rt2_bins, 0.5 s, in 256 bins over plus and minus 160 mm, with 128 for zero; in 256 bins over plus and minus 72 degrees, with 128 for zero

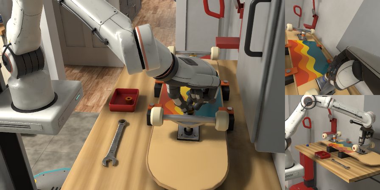R 641 -199 141, 4 26 -97, 77 61 19, 8, tips 20 52 176, 34 79 177, 8 83 178, -14 57 87, -30 57 78. Base. Camera 647 -902 573, -16 85 -50, 99 16 -4

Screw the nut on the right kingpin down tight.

0 127 129 127 123 141 62 255 129 126 129 129 129 128 128 128 128 128 129 125 127 130 124 128 128 128
